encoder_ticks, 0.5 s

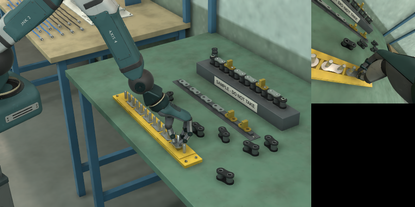R joints 49 42 116 -12 -10, 412 -394 45, -10 -4 -99, 75 -66 -5, 2, tips 15 36 125, 21 54 125, 4 52 125. Torso joints 743. Base. Camera -566 -1304 950, 60 62 -50, 70 -72 -5
2608,2527,3363,1909,1938,2,15,36,125,21,54,125,4,52,125,743,0,0,2048

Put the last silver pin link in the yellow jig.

2601,2539,3378,1848,1932,0,15,41,123,21,50,124,4,50,124,743,0,0,2048
